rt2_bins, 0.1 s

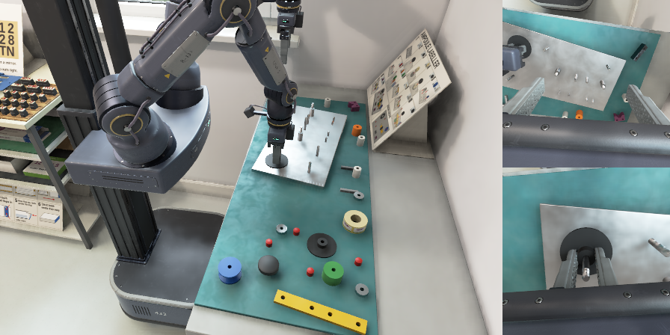R 405 -6 41, 0 0 -100, 4 100 0, 23. L 397 203 283, 0 0 -100, 0 100 0, 110. Base. Camera 461 -833 714, -12 74 -66, 99 16 0

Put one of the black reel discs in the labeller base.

0 128 128 128 128 128 128 167 128 128 128 128 128 128 0 128 128 128
